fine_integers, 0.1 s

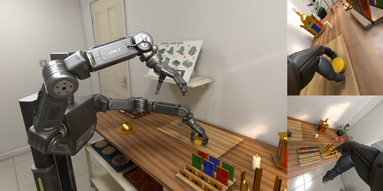R 568 -108 1299, 0 0 -100, 100 0 0, 81, tips 13 -10 103, 18 89 104, 3 90 105, -11 90 102, -24 88 86. L 705 247 887, 0 1 -100, -93 36 0, 60, tips 13 -3 104, 20 -76 105, 5 -76 105, -8 -34 55, -18 -33 50. Base. Camera 619 -786 1491, -21 93 -29, 98 20 -5
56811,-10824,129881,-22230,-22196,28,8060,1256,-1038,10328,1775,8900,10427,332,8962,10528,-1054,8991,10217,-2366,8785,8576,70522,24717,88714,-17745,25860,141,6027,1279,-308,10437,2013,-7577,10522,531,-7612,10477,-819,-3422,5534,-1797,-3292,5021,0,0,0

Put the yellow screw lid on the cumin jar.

56801,-10818,129883,-22239,-22204,34,8060,1252,-1034,10329,1776,8898,10428,329,8961,10529,-1056,8989,10218,-2367,8783,8577,70487,24696,88349,-17744,25856,147,3861,1279,-1608,10437,2013,-6377,10522,532,-6413,10477,-823,-3430,5484,-1801,-3295,4968,2,4,2
